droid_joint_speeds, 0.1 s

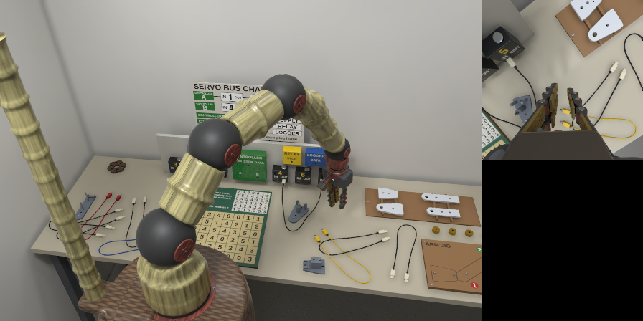R joints 28 48 29 68 1 25 0, 665 -331 97, 15 -8 -99, -48 -88 -1, 21. Torso joints 355. Base. Camera -543 -373 1264, 74 24 -63, 27 -96 -5

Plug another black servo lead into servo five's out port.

[0.30, 0.09, -0.04, -0.12, -0.15, 0.06, 0.47, 0.84, 0.000, 0.000, 0.000, 0.00]
